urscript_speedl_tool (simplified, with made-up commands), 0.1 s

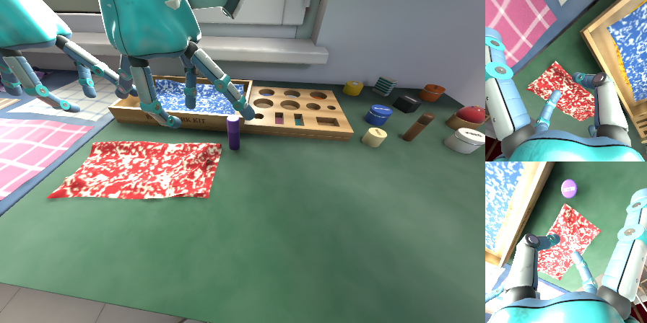R -85 121 207, 1 100 6, -28 6 -96, 29, tips 0 -21 123, 96 0 108, 0 21 123, -95 0 109. L -268 127 257, 0 100 3, 0 -3 100, 29, tips 0 21 123, 96 0 108, 0 -21 123, -95 0 109. Base. Head -8 48. Camera 1005, 0 74 67, 100 0 0

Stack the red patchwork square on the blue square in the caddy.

right: speedl(in_tool([-0.006, -0.017, 0.005, -0.01, 0.01, 0.09]), a=5)
right: rq_move(197)
right: set_thumb([0.000, 0.000, 0.000])
right: set_index([0.000, 0.000, 0.000])
right: set_middle([0.000, 0.000, 0.000])
right: set_ring([0.000, 0.000, 0.000])
left: speedl(in_tool([0.046, -0.001, -0.005, 0.00, 0.00, 0.00]), a=5)
left: rq_move(196)
left: set_thumb([0.000, 0.000, 0.000])
left: set_index([0.000, 0.000, 0.000])
left: set_middle([0.000, 0.000, 0.000])
left: set_ring([0.000, 0.000, 0.000])
set_base([0.000, 0.000, 0.00])
set_head([0.00, 0.00])
